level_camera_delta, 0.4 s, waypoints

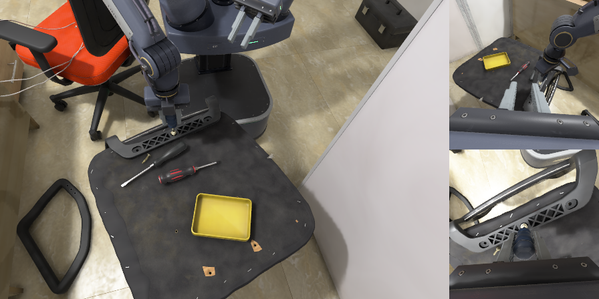R -118 646 481, 0 100 0, 99 0 16, 30. L 59 438 577, -44 57 -69, -85 0 53, 26. Camera 1275, 5 86 51, 100 -6 0

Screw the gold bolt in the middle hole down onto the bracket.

R501504499500571500470 L500500500500500500500
